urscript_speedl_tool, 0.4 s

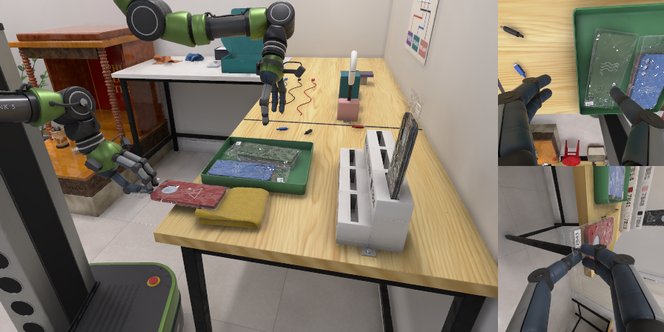R -243 379 624, 81 55 -22, 53 -84 -15, 0, tips 0 -7 145, 12 8 146, -12 8 146. L 53 291 848, 0 100 0, -38 0 -93, 87, tips 0 53 145, 12 -52 147, -12 -52 147. Base. Camera 1203, -2 47 88, 100 4 0

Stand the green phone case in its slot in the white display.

speedl(in_tool([0.008, 0.006, -0.007, -0.03, 0.01, 0.00]), a=5) # right
rq_move(255) # right
set_thumb([0.000, 0.000, 0.000]) # right
set_index([0.000, 0.000, 0.000]) # right
set_middle([0.000, 0.000, 0.000]) # right
speedl(in_tool([-0.001, -0.001, 0.000, 0.00, 0.00, 0.00]), a=5) # left
rq_move(78) # left
set_thumb([0.000, 0.000, 0.000]) # left
set_index([0.000, 0.000, 0.000]) # left
set_middle([0.000, 0.000, 0.000]) # left
set_base([0.000, 0.000, 0.000])
